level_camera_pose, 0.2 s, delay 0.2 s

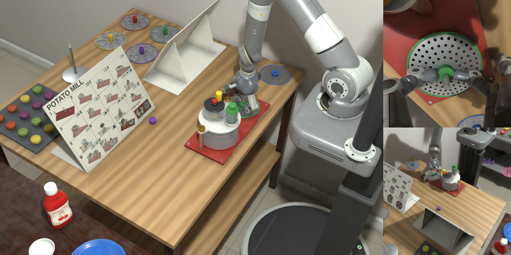R 214 1347 1432, -2 100 6, -46 -6 89, 25, tips 0 -27 157, 30 95 176, 0 21 161, -30 96 176. Camera 1373, 0 72 69, 100 0 0
R553837608498600506454494589025t500500500i500500500m500500500r500500500

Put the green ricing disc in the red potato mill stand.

R553837608498600505454495589022t500500499r500499501
